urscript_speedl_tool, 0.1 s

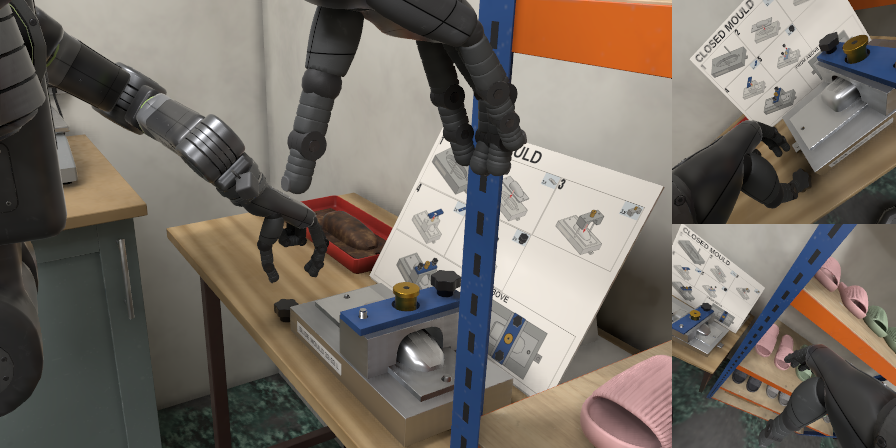R 31 117 399, 0 100 0, 92 0 40, 96, tips 15 -12 123, 21 106 124, 4 106 125, -13 107 122, -28 104 102. L -67 437 921, 1 100 0, -91 0 -41, 44, tips 15 -17 124, 24 -76 125, 6 -76 125, -10 -40 66, -21 -39 60. Base. Camera 524, 0 37 93, 100 1 0

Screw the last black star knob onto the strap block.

speedl(in_tool([0.000, 0.000, 0.000, 0.00, 0.00, 0.00]), a=5) # right
rq_move(0) # right
set_thumb([0.000, 0.000, 0.000]) # right
set_index([0.000, 0.000, 0.000]) # right
set_middle([0.000, 0.000, 0.000]) # right
set_ring([0.000, 0.000, 0.000]) # right
set_little([0.000, 0.000, 0.000]) # right
speedl(in_tool([-0.022, 0.012, 0.078, -0.02, 0.00, -0.07]), a=5) # left
rq_move(138) # left
set_thumb([0.000, 0.000, 0.000]) # left
set_index([0.000, 0.000, 0.000]) # left
set_middle([0.000, 0.000, 0.000]) # left
set_ring([0.000, 0.000, 0.000]) # left
set_little([0.000, 0.000, 0.000]) # left
set_base([0.000, 0.000, 0.00])
